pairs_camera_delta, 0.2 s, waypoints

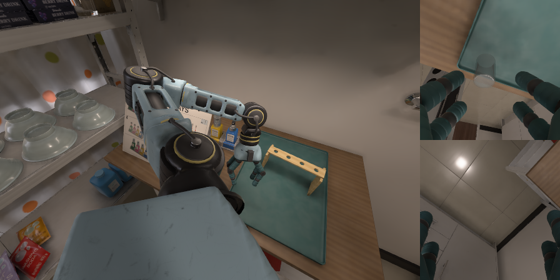R 514 289 58, 0 71 70, -22 -69 69, 112, tips 19 -66 131, 19 66 131, -19 66 131, -19 -66 131. L 115 132 546, -4 93 37, 100 5 -2, 50, tips 18 33 131, 19 -34 131, -19 -33 131, -19 34 131. Base. Head 77 45. Camera 601, 0 -71 -70

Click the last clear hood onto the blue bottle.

R: position x=+0 y=+0 z=+0 thumb thumb_x=+0 thumb_y=+0 thumb_z=+0 index index_x=+0 index_y=+0 index_z=+0 middle middle_x=+0 middle_y=+0 middle_z=+0 ring ring_x=+0 ring_y=+0 ring_z=+0 | L: position x=-13 y=+49 z=-21 rotation rx=-4.1 ry=+2.1 rz=+1.4 grip=+1 thumb thumb_x=+0 thumb_y=+0 thumb_z=+0 index index_x=+0 index_y=+0 index_z=+0 middle middle_x=+0 middle_y=+0 middle_z=+0 ring ring_x=+0 ring_y=+0 ring_z=+0 | base forward=+0 left=+0 turn_left=+0.0
